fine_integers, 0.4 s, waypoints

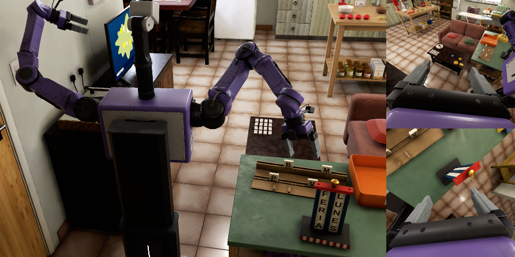R -54 -582 353, -12 -32 -94, -52 -79 33, 94. L 480 379 651, 37 -82 -43, -93 -35 -13, 94. Base. Camera -1214 -348 1148, 85 12 -52, 12 -99 -3
-5403,-58204,35272,26844,-7866,-346,9385,48000,37922,65144,18304,-13860,12639,9400,0,0,0

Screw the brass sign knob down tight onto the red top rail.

-5327,-58065,35257,26859,-7752,-360,9385,47957,37772,65202,18295,-13874,12638,9400,3,2,2
